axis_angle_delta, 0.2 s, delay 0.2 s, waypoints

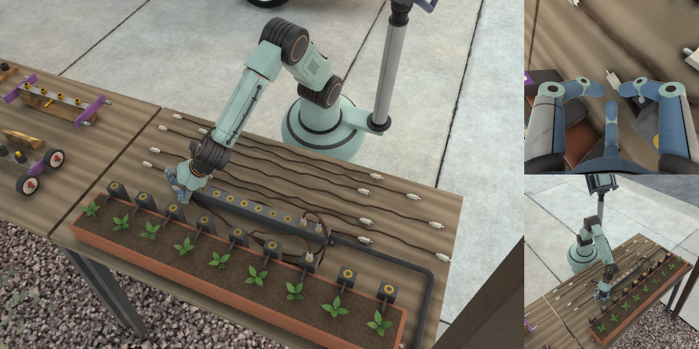R 482 -261 881, 4 -58 -82, -7 81 -58, 22, tips 0 -19 133, 16 10 133, -17 10 132. Base. Camera 1095 350 1908, -57 -30 -77, -43 90 -3

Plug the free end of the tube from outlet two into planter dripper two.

position: 0.1 -1.0 -2.6; rotation: -0.01 0.03 1.00 1.9; gripper: 2.3; thumb: 0.0 0.0 0.0; index: 0.0 0.0 -0.1; middle: 0.0 0.0 0.0
base: -0.1 0.0 0.0
